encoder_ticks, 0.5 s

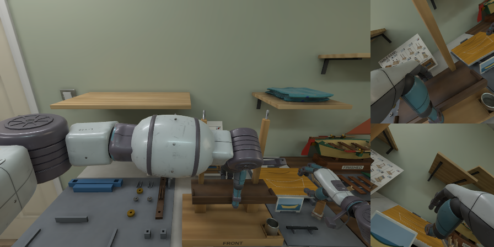R joints 73 78 -63 105 -38 -31 119, 819 -496 922, 77 -1 -64, 64 -2 77, 44, tips 21 26 153, 34 90 155, 9 90 154. L joints 124 15 -95 102 55 -85 91, 727 -159 969, 2 0 -100, -100 -1 -2, 101, tips 21 2 154, 33 -119 155, 9 -120 155. Torso joints 397. Base. Head 0 20. Camera 242 0 1389, 94 0 -34, 0 -100 0
2879,2930,1326,3238,1613,1698,3405,44,21,26,153,34,90,155,9,90,154,3459,2217,963,3213,2669,1086,3086,101,21,2,154,33,-119,155,9,-120,155,397,0,0,2048,2048,2276

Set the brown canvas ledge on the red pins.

2879,2930,1326,3237,1613,1698,3405,44,21,25,153,34,90,155,9,90,154,3459,2217,964,3212,2671,1087,3085,117,22,11,153,33,-126,155,9,-127,155,397,0,0,2048,2047,2277
